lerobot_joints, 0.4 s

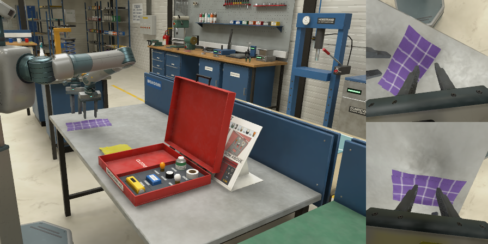R joints 97 29 -119 112 -104 52 -143, 574 -76 899, 15 19 -97, -78 63 0, 55. L joints 80 22 -93 88 -91 83 -114, 605 61 899, -13 -6 -99, -1 100 -6, 46. Torso joints 759. Base. Camera -1022 -1390 1513, 88 37 -31, 39 -92 2
{"right_j1.pos": 96.8, "right_j2.pos": 28.5, "right_j3.pos": -119.2, "right_j4.pos": 111.8, "right_j5.pos": -103.8, "right_j6.pos": 51.9, "right_j7.pos": -142.9, "right_grip.pos": 43, "left_j1.pos": 80.2, "left_j2.pos": 22.2, "left_j3.pos": -93.0, "left_j4.pos": 88.3, "left_j5.pos": -90.9, "left_j6.pos": 82.9, "left_j7.pos": -113.7, "left_grip.pos": 36, "t1.pos": 758.9, "forward.pos": 0.0, "left.pos": 0.0, "turn_left.pos": 0.0}

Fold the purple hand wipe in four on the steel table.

{"right_j1.pos": 96.8, "right_j2.pos": 28.5, "right_j3.pos": -119.2, "right_j4.pos": 111.8, "right_j5.pos": -103.8, "right_j6.pos": 51.9, "right_j7.pos": -142.9, "right_grip.pos": 43, "left_j1.pos": 78.5, "left_j2.pos": 18.5, "left_j3.pos": -89.5, "left_j4.pos": 77.1, "left_j5.pos": -85.6, "left_j6.pos": 81.5, "left_j7.pos": -87.0, "left_grip.pos": 42, "t1.pos": 758.9, "forward.pos": -0.1, "left.pos": -0.1, "turn_left.pos": 0.0}
